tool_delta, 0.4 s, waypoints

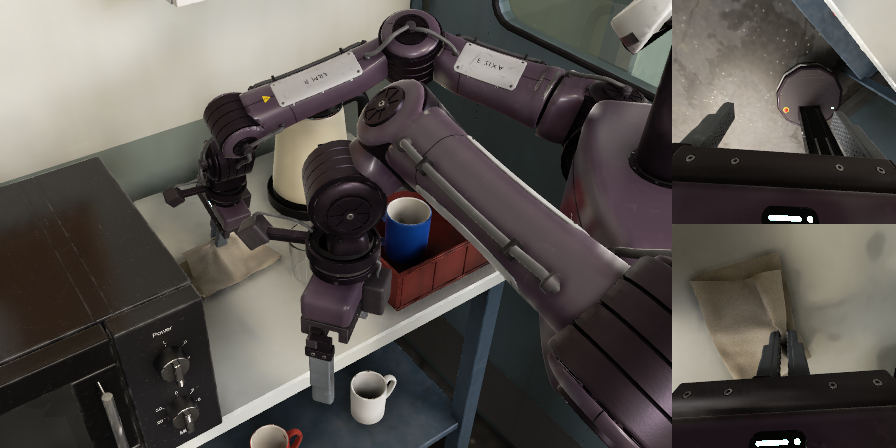R -203 816 943, -19 96 20, -52 -27 81, 7. L 10 574 487, 1 100 0, 32 0 95, 110. Camera 866, 0 64 77, 100 -1 0

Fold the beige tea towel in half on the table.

R499498458514497497498 L500500501
